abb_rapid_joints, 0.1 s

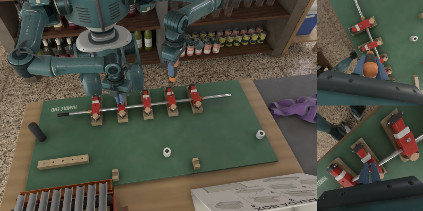R joints 81 15 -92 95 -99 87 -68, 423 -1 890, 0 0 -100, 53 85 0, 8. L joints 99 49 -87 102 -83 98 100, 455 220 1039, 0 1 -100, 72 -70 0, 29. Torso joints 392. Base. Camera 1068 -27 1655, -59 18 -79, 29 96 0
T_ROB_R: MoveAbsJ [80.9,15.2,-91.6,94.5,-99.2,86.8,-68.5], vmax, fine, tool0;
T_ROB_R: g_MoveTo 8.0;
T_ROB_L: MoveAbsJ [98.6,48.7,-86.7,102.5,-82.6,98.5,100.3], vmax, fine, tool0;
T_ROB_L: g_MoveTo 28.9;
Set_torso [392.0];
Set_base [0.0,0.0,0.0];

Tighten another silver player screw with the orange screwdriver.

T_ROB_R: MoveAbsJ [79.6,15.1,-90.1,94.6,-100.3,88.2,-37.6], vmax, fine, tool0;
T_ROB_R: g_MoveTo 0.0;
T_ROB_L: MoveAbsJ [97.7,48.8,-86.1,102.8,-83.2,98.3,68.5], vmax, fine, tool0;
T_ROB_L: g_MoveTo 0.0;
Set_torso [391.0];
